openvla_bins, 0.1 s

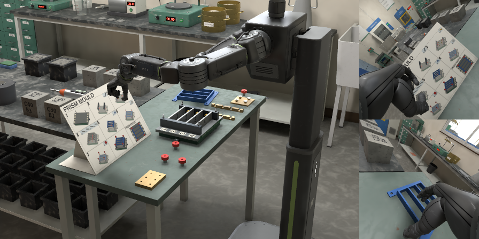R 65 -172 2610, -17 89 42, -6 -44 90, 68, tips 12 -1 105, 20 79 106, 5 80 105, -9 33 56, -18 33 50. L -233 -77 1968, 1 91 41, 72 28 -63, 11, tips 14 -23 91, 14 -56 92, 6 -37 62, -8 -34 56, -18 -33 50. Base. Camera 1815, -1 -91 -41

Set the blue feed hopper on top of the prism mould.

131 127 144 127 140 136 215 128 128 128 128 128 128 128 128 128 128 128 128 128 128 128 128 128 128 128 128 128 35 128 128 128 128 128 128 128 128 128 128 128 128 128 128 128 128 128 128
